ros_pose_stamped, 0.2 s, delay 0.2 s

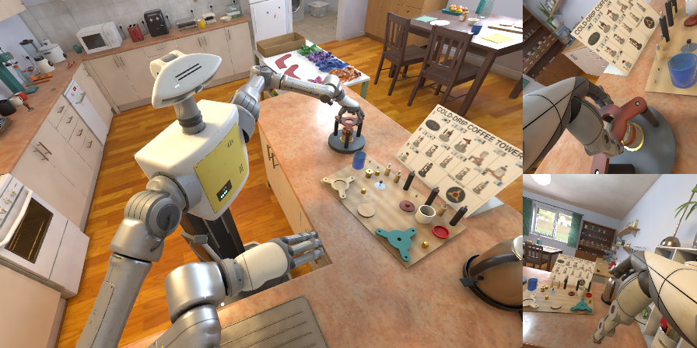R 410 -167 417, 18 61 -77, 74 43 52, 104, tips 9 -10 133, 25 112 135, 7 113 135, -11 113 131. L 356 739 153, -1 4 -100, -97 -23 0, 72, tips 12 -7 134, 26 -93 136, 7 -98 135, -11 -47 60. Base. Camera 529 -396 927, -40 58 -71, 88 45 -13
right_pose: {position: {x: 0.4100, y: -0.1665, z: 0.4168}, orientation: {x: -0.414, y: -0.845, z: -0.335, w: 0.056}}
right_gripper: {position: 0.1037}
right_thumb: {thumb_x: 0.0088, thumb_y: -0.0100, thumb_z: 0.1331}
right_index: {index_x: 0.0249, index_y: 0.1123, index_z: 0.1349}
right_middle: {middle_x: 0.0065, middle_y: 0.1127, middle_z: 0.1353}
right_ring: {ring_x: -0.0114, ring_y: 0.1131, ring_z: 0.1313}
left_pose: {position: {x: 0.3558, y: 0.7394, z: 0.1528}, orientation: {x: -0.784, y: 0.620, z: 0.014, w: 0.014}}
left_gripper: {position: 0.0716}
left_thumb: {thumb_x: 0.0115, thumb_y: -0.0074, thumb_z: 0.1338}
left_index: {index_x: 0.0258, index_y: -0.0926, index_z: 0.1355}
left_middle: {middle_x: 0.0069, middle_y: -0.0978, middle_z: 0.1352}
left_ring: {ring_x: -0.0110, ring_y: -0.0470, ring_z: 0.0601}
base: {forward: 0.0000, left: 0.0000, turn_left: 0.000}

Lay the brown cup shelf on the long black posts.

right_pose: {position: {x: 0.4100, y: -0.1663, z: 0.4168}, orientation: {x: -0.414, y: -0.844, z: -0.335, w: 0.057}}
right_thumb: {thumb_x: 0.0088, thumb_y: -0.0099, thumb_z: 0.1331}
right_index: {index_x: 0.0249, index_y: 0.1122, index_z: 0.1349}
right_ring: {ring_x: -0.0114, ring_y: 0.1130, ring_z: 0.1314}
left_pose: {position: {x: 0.3561, y: 0.7401, z: 0.1369}, orientation: {x: -0.784, y: 0.620, z: 0.014, w: 0.014}}
left_gripper: {position: 0.0566}
left_thumb: {thumb_x: 0.0105, thumb_y: -0.0323, thumb_z: 0.1318}
left_index: {index_x: 0.0251, index_y: -0.0840, index_z: 0.1353}
left_middle: {middle_x: 0.0064, middle_y: -0.0833, middle_z: 0.1336}
left_ring: {ring_x: -0.0110, ring_y: -0.0464, ring_z: 0.0600}
